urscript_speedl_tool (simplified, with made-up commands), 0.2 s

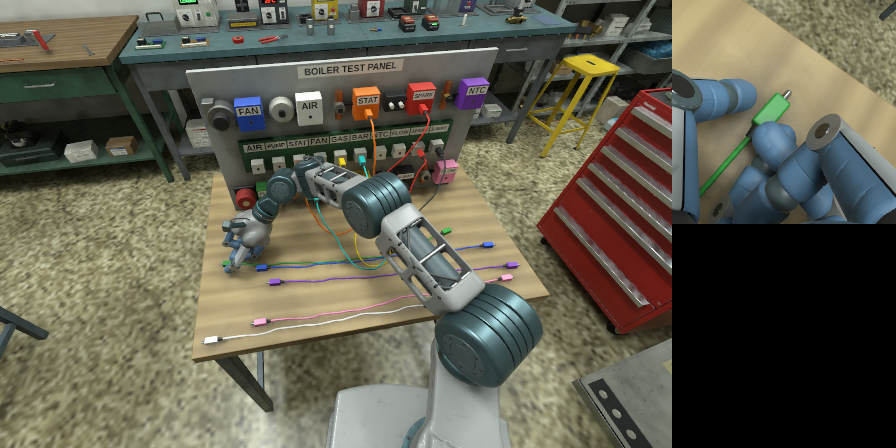R -279 686 466, -60 75 -27, -11 26 96, 6, tips 0 -39 157, -23 0 98, 0 -14 135, -1 0 151. Base. Head 9 50. Camera 697, 0 76 65, 100 0 0

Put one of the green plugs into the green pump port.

speedl(in_tool([0.000, 0.000, 0.000, 0.00, 0.00, 0.00]), a=5)
rq_move(243)
set_thumb([0.000, 0.035, 0.007])
set_index([0.000, 0.000, 0.000])
set_middle([0.000, 0.000, 0.000])
set_ring([0.000, 0.000, 0.000])
set_base([0.000, 0.000, 0.00])
set_head([0.00, 0.00])
